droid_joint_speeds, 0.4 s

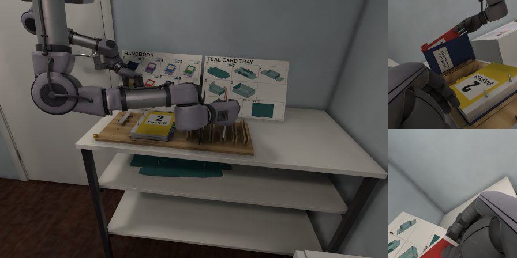R joints -9 15 101 86 -27 11, 501 -191 193, 39 90 -18, 92 -40 2, 0, tips 14 38 124, 21 53 125, 5 54 125, -11 54 122, -30 54 110. L joints -51 17 128 67 -39 -52, 181 164 105, 11 -42 -90, -81 49 -33, 30, tips 15 -24 124, 22 -69 126, 5 -69 125, -11 -40 66, -27 -38 60. Torso joints 602. Base. Camera 193 -885 491, 23 85 -48, 97 -24 5

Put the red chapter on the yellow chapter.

[0.11, -0.01, 0.66, -1.39, -0.61, 1.48, 1.00, 0.000, 0.000, 0.000, 0.000, 0.000, 0.000, 0.000, 0.000, 0.000, 0.000, 0.000, 0.000, 0.000, 0.000, 0.000, 0.01, -0.01, 0.00, 0.00, -0.01, 0.00, 0.69, 0.000, 0.000, 0.000, 0.000, 0.000, 0.000, 0.000, 0.000, 0.000, 0.000, 0.000, 0.000, 0.000, 0.000, 0.000, 0.000, 0.000, 0.000, 0.000]
